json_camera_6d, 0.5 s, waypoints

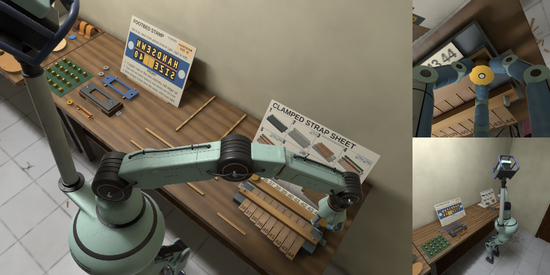R 413 300 1120, 1 61 79, -24 77 -59, 22, tips 0 -18 146, 18 9 145, -16 10 145. Base. Camera 1954, 0 -61 -79
{"arm": {"position": [0.413, 0.300, 1.120], "rotation": [0.971, 0.186, -0.153, -0.241, 0.769, -0.593], "gripper": 0.022, "thumb": [0.000, -0.018, 0.146], "index": [0.018, 0.009, 0.145], "middle": [-0.016, 0.010, 0.145]}, "base": [0.000, 0.000, 0.000]}

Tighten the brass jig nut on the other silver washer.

{"arm": {"position": [0.413, 0.301, 1.119], "rotation": [0.904, 0.333, -0.269, -0.428, 0.713, -0.555], "gripper": 0.019, "thumb": [0.000, 0.012, 0.127], "index": [-0.018, -0.008, 0.118], "middle": [0.014, -0.016, 0.118]}, "base": [0.000, 0.000, 0.000]}
